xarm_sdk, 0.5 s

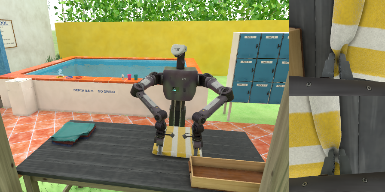R 543 -126 30, 9 0 -100, 100 0 9, 9. L 543 129 29, 10 0 -100, -100 -1 -10, 9. Base. Camera 1750 -44 898, -93 -15 -34, -16 99 -1
right.set_servo_cartesian([543.0, -126.0, 30.1, 174.6, -0.1, 90.2])
right.set_gripper_position(67)
left.set_servo_cartesian([542.6, 128.5, 28.8, -174.3, -0.1, -89.6])
left.set_gripper_position(69)
base.move(0.0, 0.0, 0.0)

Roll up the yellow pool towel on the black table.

right.set_servo_cartesian([543.9, -126.7, 27.7, 174.3, 0.1, 90.2])
right.set_gripper_position(54)
left.set_servo_cartesian([543.8, 128.5, 27.4, -174.1, 0.0, -89.6])
left.set_gripper_position(54)
base.move(0.2, 0.0, 0.0)
